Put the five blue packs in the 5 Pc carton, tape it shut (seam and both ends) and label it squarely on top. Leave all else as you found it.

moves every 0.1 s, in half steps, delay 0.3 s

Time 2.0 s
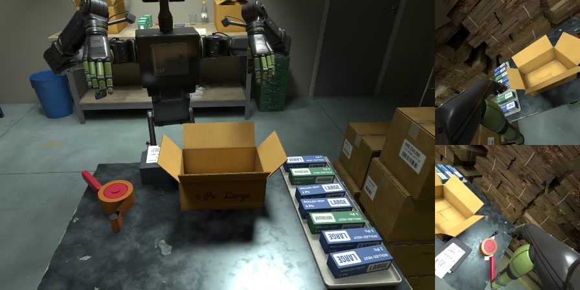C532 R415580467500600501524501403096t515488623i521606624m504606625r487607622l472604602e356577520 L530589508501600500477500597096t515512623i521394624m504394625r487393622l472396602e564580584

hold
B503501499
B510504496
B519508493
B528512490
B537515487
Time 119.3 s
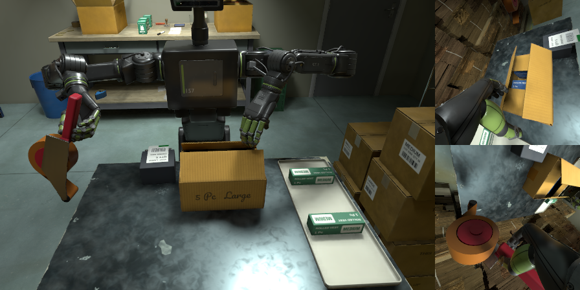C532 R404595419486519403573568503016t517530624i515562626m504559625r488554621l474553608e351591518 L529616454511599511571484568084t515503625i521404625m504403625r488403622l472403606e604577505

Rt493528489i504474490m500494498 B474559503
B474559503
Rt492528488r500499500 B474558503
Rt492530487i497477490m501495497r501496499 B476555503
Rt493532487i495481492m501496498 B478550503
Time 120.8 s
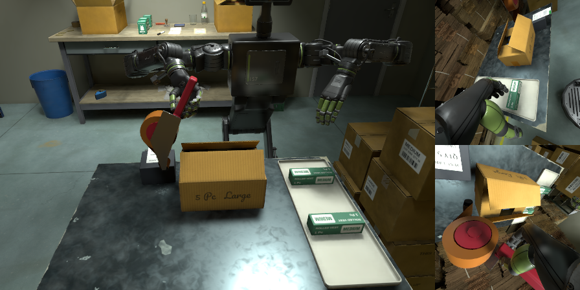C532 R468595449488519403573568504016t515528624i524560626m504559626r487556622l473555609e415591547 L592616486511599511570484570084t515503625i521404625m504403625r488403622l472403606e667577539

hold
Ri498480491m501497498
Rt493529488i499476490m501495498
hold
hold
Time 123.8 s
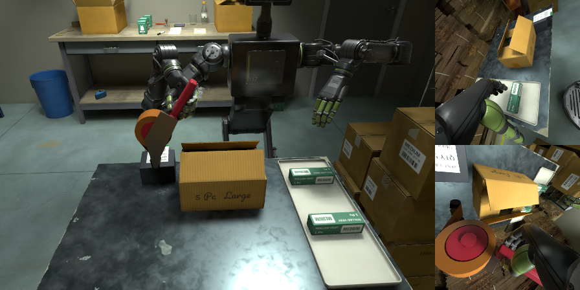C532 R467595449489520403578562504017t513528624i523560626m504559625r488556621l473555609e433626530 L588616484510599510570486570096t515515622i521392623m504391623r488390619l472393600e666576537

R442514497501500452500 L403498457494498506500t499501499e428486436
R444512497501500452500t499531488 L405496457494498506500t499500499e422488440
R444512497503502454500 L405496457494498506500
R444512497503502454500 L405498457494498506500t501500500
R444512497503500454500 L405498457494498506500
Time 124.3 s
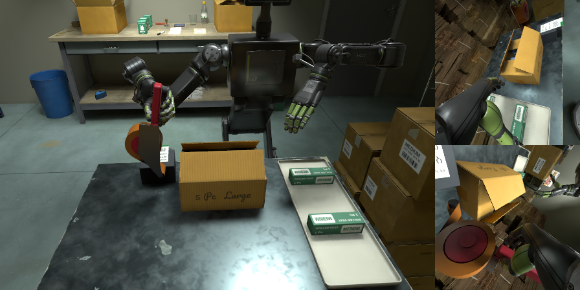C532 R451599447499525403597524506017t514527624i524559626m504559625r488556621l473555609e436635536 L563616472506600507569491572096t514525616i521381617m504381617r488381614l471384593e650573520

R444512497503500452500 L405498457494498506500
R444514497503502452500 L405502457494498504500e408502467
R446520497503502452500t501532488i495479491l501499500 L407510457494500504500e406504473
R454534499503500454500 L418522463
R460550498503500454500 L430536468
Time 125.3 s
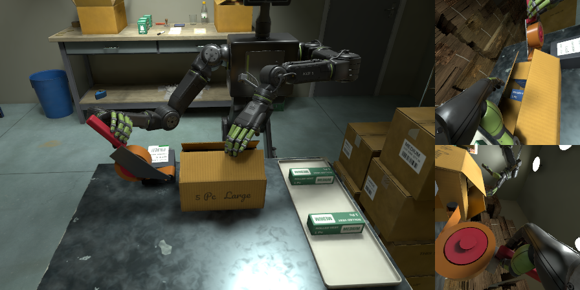C532 R422617444522521405579439504017t512527624i519558625m504559625r488557621l474556609e443642534 L517626450500600500568500574096t516525616i521381616m504381617r488380614l471384593e605578501

R500500502 L504546504t499499500i500503501e494520498
L504536504e494520498
R502494502500500498500 L504528504
Li499502501
Lt502500500i499502501
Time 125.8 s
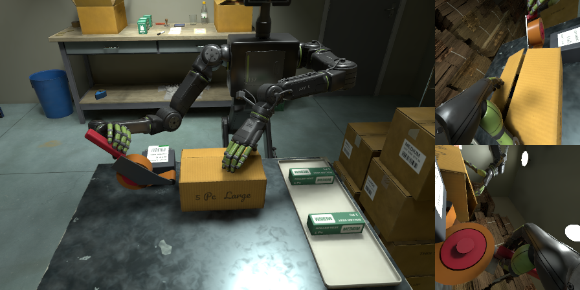C532 R421624444524519405571430504017t513526625i522557625m504558625r488557621l473556609e445643534 L516639450499600499568501573096t514525616i522380616m504380617r488380614l471384593e603585500

Lt503500500m500502502
Rt505533488m500499500r500493497
R504496502502500498500
R510492501502502500500 Lt503500500m500502502
R518488501502502502500 Lt504500500
R528484500504504504500 Lm500503502
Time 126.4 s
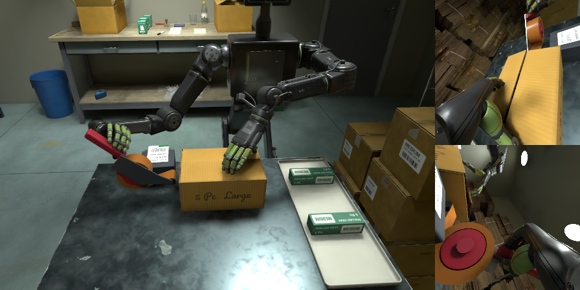C532 R421624444524519405571430504017t513526625i522557625m504558625r488557621l473556609e445643534 L516640449499600498568502573096t514525615i522382616m504380617r488380614l471384593e603586500

R536480500504504504500
R530484500504504498500 Li499500501m499503502
R520490501503502490500 Lt504500500
R514494501501500484500t507535488i498485494 Li499500500
R512494499501500482500t508536487i498487494l499496499
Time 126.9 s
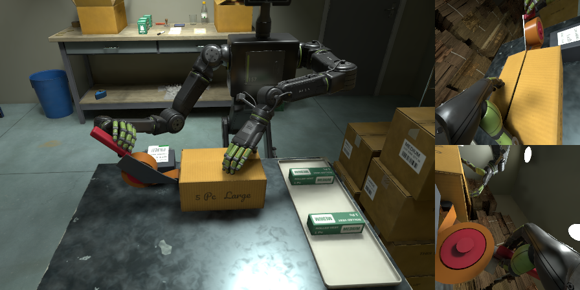C532 R426622444521523405573431500017t514526625i522556625m504559625r487557621l473556609e449647536 L516640449499600498568502573096t514525615i521382616m505380617r488380614l471384593e603586500

R510496499501500484500t510537487i498489495m500494496r501493497
R508498500501498488500t512537487 L504514506504498498500m499504502
Rt513538487i498491496m500495497 Lt505500501
R506496502500498494500m500497499
Rt514539486l498493498 Li501500500
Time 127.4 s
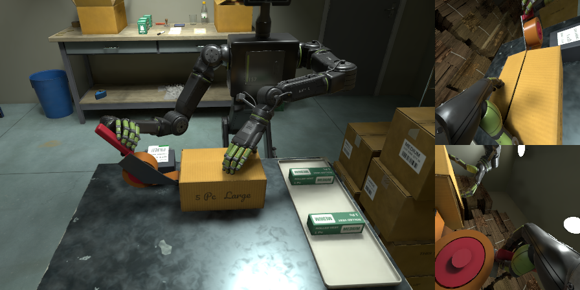C532 R429620444522522405566425497017t509523625i522552624m504557625r487558622l473559610e452649536 L516640449499600498568502573096t514525615i520382617m504380617r488380614l471384593e603586500

Rt515539486i500493497 Lt505499500
Ri500493497
R506492502t516539486l498494499
R508484502500500496500l497494499 Lt505499500m498504502
R508474504500502498500t516539486m500498499
R508466506502502498500t517539486
R508462506502504498500
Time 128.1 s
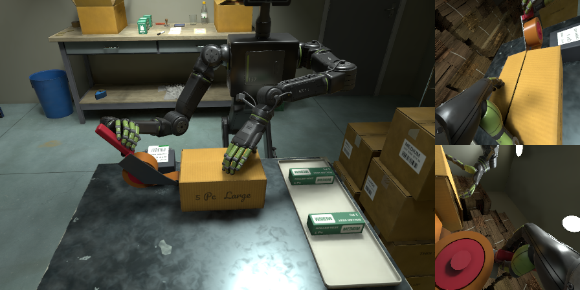C532 R429620444523522405565424498017t510522625i521552623m504556624r488558621l473559610e452649536 L516640449499600498568502573096t515525615i521382616m504380617r488380614l471384593e603586500

R508460506l496494498
R508462508500502498500t517540485
R506462508500502502500i499494497 Lm498505502
R504468508501502510500t518540485r501493496
R502474508499500516500
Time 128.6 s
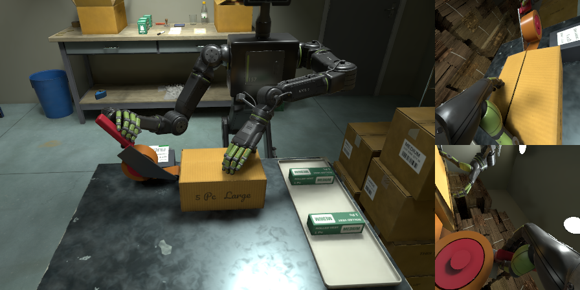C532 R430612445519523405567426495017t511522625i521552624m504556624r488558621l473559610e451649536 L516640449499600498568502573096t516525615i521382616m504380617r488380614l471384593e604586500

R504478508499500522500l496496499
R506474508497500526500i500492497r500495497
R516466507498500530500t513537486i500490496l496498500
R528456506498500532500t509535487i499486495r500496498
R535446508498500532500t506533487i499484493m501496498l500499500 Lt503500501
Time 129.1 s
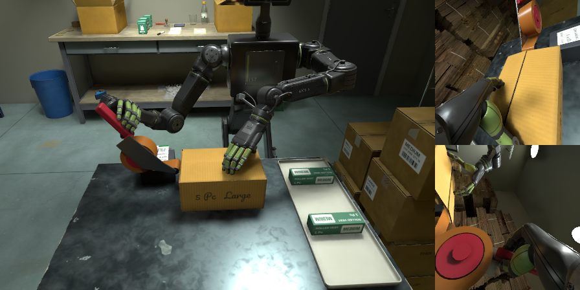C532 R430605446513526404580440494017t516524625i520555624m504556624r488556620l472556609e446645537 L516640449499600498569502573096t516525615i521382616m504380617r488380614l471384593e603586500

R539442508498500534500m501495498r500497498l502499499 Lm499506503
R541446508498500532500t503532488i499482493l503500500
R541452508498500532500t499530489i498479492e481472489
R544464505498498532500t497528489i498478491l501500500e487476491 Lm499506502
R548476505498498530500t496528489m500494497 Lt502499500
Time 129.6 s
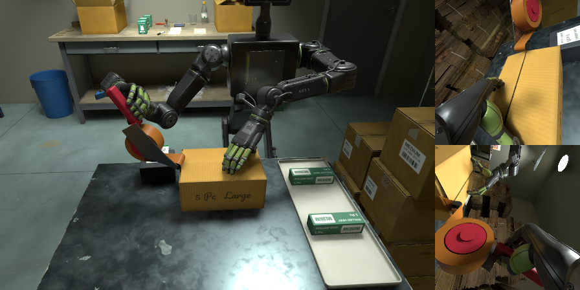C532 R438595448505527404594465495015t524529624i522560626m504558625r488554619l470554609e440640536 L516640449499600499568502573096t516526616i521382616m504380617r488380614l471384593e603586500

R550484507498500530500t495527489r500500501
R550488507498500530500r500504503
R550488507498498530500t494527489r500503502
R550488507498498528500
R550486507498500528500t493527489r500499500
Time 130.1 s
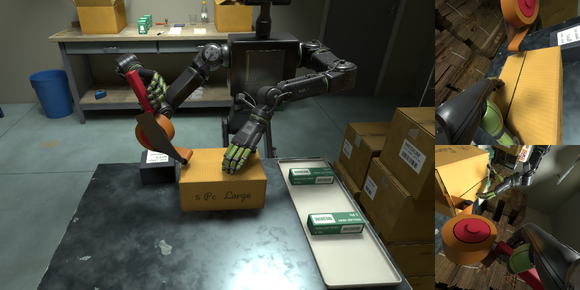C532 R450587449497526404600495496014t524531624i517561626m504557625r488553618l472554609e436634535 L516640449499600499568502573096t515526615i521382616m504381617r488380614l471384593e603586500

R552486505498500530500 Lm499506503
R550488505498500530500t492527489
R548488507498498528500
R538490506499498522500t491527489r500499500
R524492505499500514500
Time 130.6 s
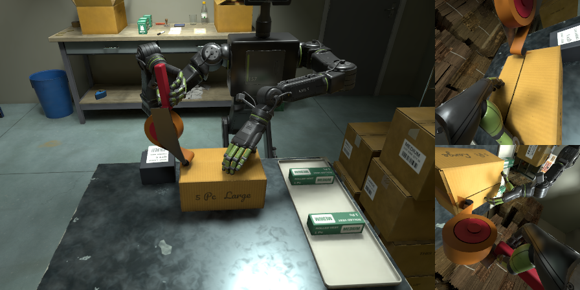C532 R464585450489522403596526495014t522531624i517562626m504558625r488556620l472554609e433626532 L516640449499600499568502573096t515525615i521382616m504380617r488380614l471384593e603586500

R512494503498500508500t489527489i503476490 Lt502499501
hold
Lm499507503
Rt489531487i494483493r501497499l501499500
R504498502t492534487i493489496m500496499l502498499 Lt502498500
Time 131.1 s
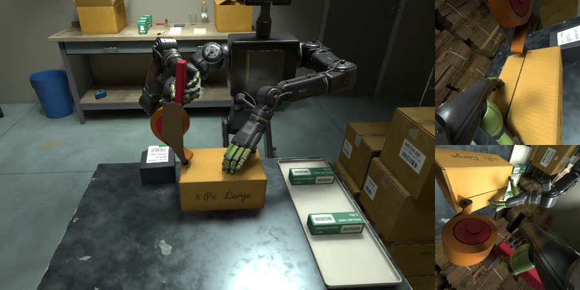C532 R471584451487519403592540495015t521531624i519562626m504558625r488555620l472554609e432623530 L516640449499600498568502573096t515525615i521382616m504380617r488380614l471384593e603586500

R504498502500500502500 Lm500506502
R508498502500498506500i497484493r500497499
R516498501503496512500t491530488i498480492m501494497l501500500
R532502498505492518500e507486478
R546508495505488526500e514482467
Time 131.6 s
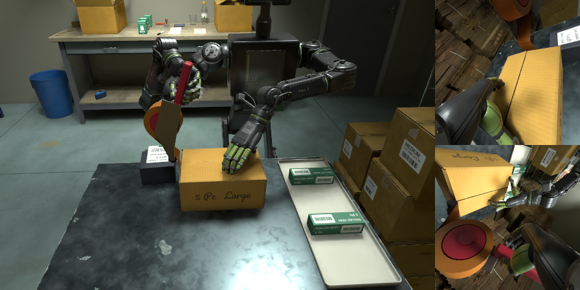C532 R471584451487519403592540495016t518528625i522560626m504558625r488556621l473555609e432623530 L516640449499600498568502573096t515525615i521382616m504381618r488380614l471384593e603586500

R556510495506484532500
R556512495506484532500 Lm499507503
R548516497505488524500 Lt502499501
R536522498503492514500t490530488r501496498l499500500
R524522499502496502500 Lm499508503
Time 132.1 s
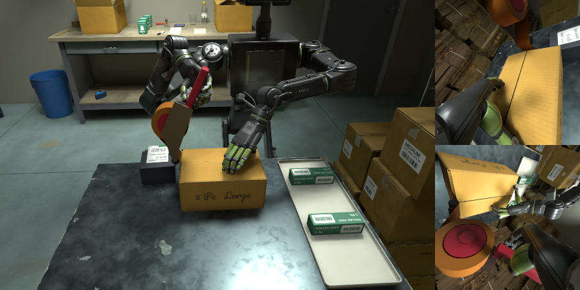C532 R481586450491522403583556505016t518528625i522560626m504558625r488557621l474555609e434618523 L516640449499600499568502573096t515525615i521382616m504380617r488380614l471384593e603586500

R514514497501500490500 Lt502499501
R508508496501500482500
R504506496501500480500i498481492m500494498l501499500
R504504496501500482500
R504500498499500486500i498484493m500495498r500496498l502497499
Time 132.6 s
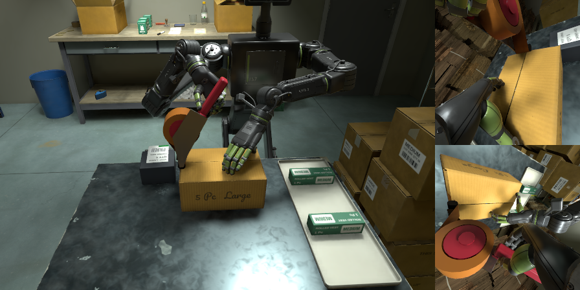C532 R489592448496524403578561512016t517528625i522559626m504558625r488557621l473556609e438619520 L516640449499600499568502573096t515525615i521382616m504381617r488380614l471384593e603586500

R504500500500500492500
R504498502500500496500t495533487i497487494
hold
R502498502
hold
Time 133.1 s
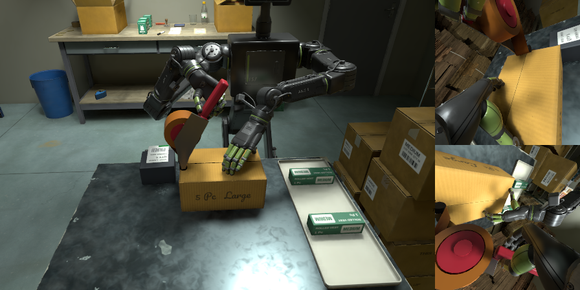C532 R490594447500525403586549512017t513526625i523556625m504558625r488559621l473559610e438623522 L516641449499600499568502573096t515525616i521382616m504381618r488380614l471384593e603586500

R502498502500502502500
R504496504496504508500 Lm500507502
R504494508495508514500t497533487
R505494510493512518500
R503494510493510516500t497532488i500484494
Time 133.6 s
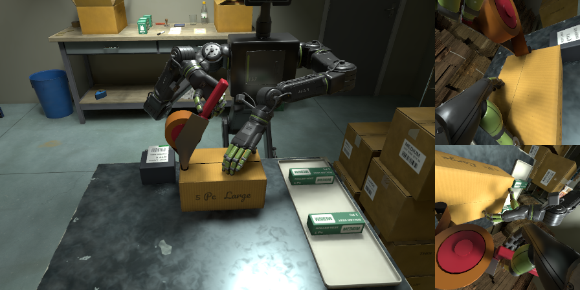C532 R490594447499525403586549512017t512526625i521557625m504558625r488559621l472558610e438623522 L516641449499600499568502573096t515525616i521382616m504381618r488380614l471384593e603586500

R501494512496506508500
R499496512 Lm499506502
R501498510500500496500 Lt502499500
R502500506499500490500e504516506
R504502502501500486500l500499500
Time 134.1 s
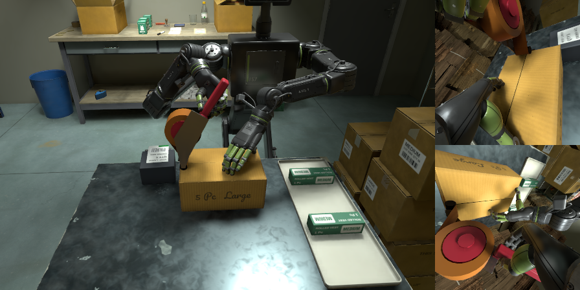C532 R490593448489520403580559503016t515528625i522559626m504559625r488558620l473556609e438621521 L516641449499600499568502573096t515525616i521382616m504381617r488380614l471384593e603586500

R506502500501500486500 Lm500506503
R504502500501500488500
R504502502500500492500
Rt498532488i498486494l501495498
hold
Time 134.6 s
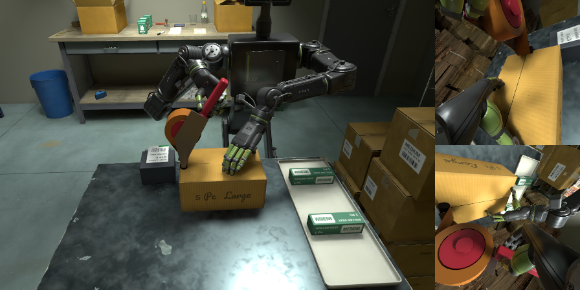C532 R490594449491521403586552503017t514527625i523557625m504558625r488558621l473558610e438624523 L516641449499600499568502573096t516525615i521382616m504381617r488380614l471384593e603586500

Lt501500500
Rt499533487m500496498l500496499
L506500504
R502498502502500500500 L508486506
R502498504t501533488l501496499 L518464505504496498500m499506502
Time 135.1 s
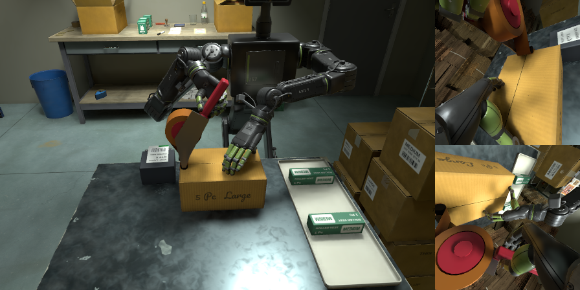C532 R490594449491521403587549503017t512526625i522556625m504558625r488559621l472559609e438625523 L516641450499600498568502573096t516525615i521382616m504381618r488380614l471384593e603586500

R502498506502500500500 L534442506502492500500t499500500m499501500
R506498506504500500500 L555434511500486502500m500496498
R514500505 L577440514500482502500m501495498
R526500505500500502500 L589446513502480502500t499493505i500511507m501510506r500511507l501511509e577466520
R538500506500500504500 L593450515502480502500t500488507i500512507m500511507r500512507e580468525
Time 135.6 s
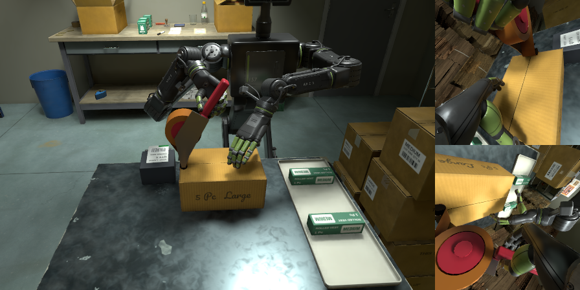C532 R490594449491522403587549504017t513526625i522556625m504558625r488559621l472559609e438625523 L521633450499600500565501576096t516525615i521382616m503386620r488380614l471384593e606583500

R548500507500500504500t502533488m501496499 L595456515502480502500i500513507m500511506r500512507l501511508e578474530
R554502507500500504500 L597462512502480502500t500492504i500513504m500511502r500512503l500511506e578484534
R556502505 L599464512502480502500t500490503i500510502m500511500r500511501e576486538
R556502505500500502500 L599466510502480502500t500489502i500509501m500512500r500512500l500507503e573484542
R554502507500498504500t503534488l500495499 L599470508502480504500t500491501i500512500m500512500r500512500l500501501
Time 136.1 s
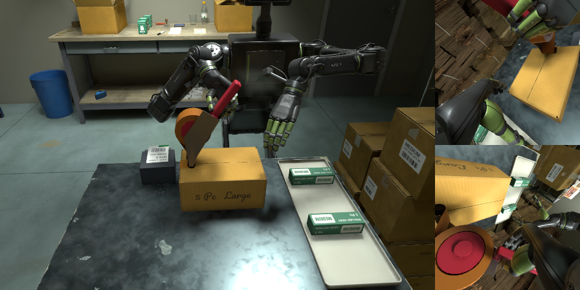C532 R499595450491523403585553504017t513526625i522556625m504558625r488559621l473559609e442624519 L545619454496600500549501587096t515514622i521394624m504394625r488393621l472395602e627574506

R556502507500498504500 L599470508502478502500t500488500i500512500m500512500r500512500l500501501
R556500507500500502500 L599470508502478502500t500488500i500511500m500512500r500512500l500511503
R554500507500500502500 L599470508500478502500t500488500i500512500m500511500r500512500l501507503
R554502507500500502500 L601470508500478502500t500489500i500505500m500505500r500505500l501509502e553496553
R554502505500500502500 L599470508502478502500t500491500i500505500m500504500r500505500l500507500e547492553
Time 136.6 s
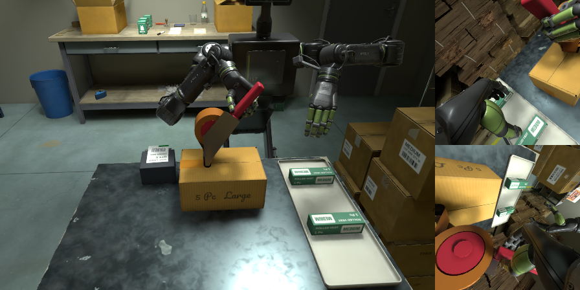C532 R514597451490523403582556504017t513526625i522556625m505558625r488559621l472559610e452623510 L572611456493600501530501595070t515499625i521413625m504413625r488412622l472403606e647571518

R554502505500500502500t504534488l500494498 L599470508502478504500t500497500i500502500l500506500
R552502505500500502500 L599470508502478502500t500497500l500504500
R552500507498500502500e549498483 L595470509502480502500i500502500m500501500l500503500
R552502507500498502500 L589470509500480502500t500494499i500504499m500502499
R552502505500498502500 L575474508500482502500t500499500i500502500m500501500
